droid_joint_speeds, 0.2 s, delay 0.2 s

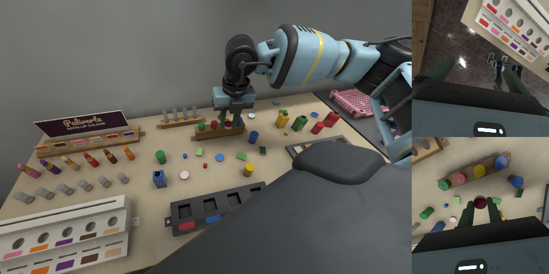R joints 123 61 -91 116 -88 90 80, 463 -296 900, 1 1 -100, -43 -90 -1, 29. L joints 25 101 19 135 -72 92 -132, 335 370 978, 0 0 -100, 0 -100 0, 110. Torso joints 363. Base. Head -32 50. Camera 195 -41 1260, 55 -34 -77, -53 -85 0

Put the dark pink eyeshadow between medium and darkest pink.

[-0.05, 0.72, 0.06, 0.33, -0.03, 0.07, -0.10, 0.76, -0.01, 0.01, 0.00, -0.01, 0.00, -0.01, 0.00, 0.00, 0.000, 0.000, 0.000, 0.00, 0.00, 0.00]
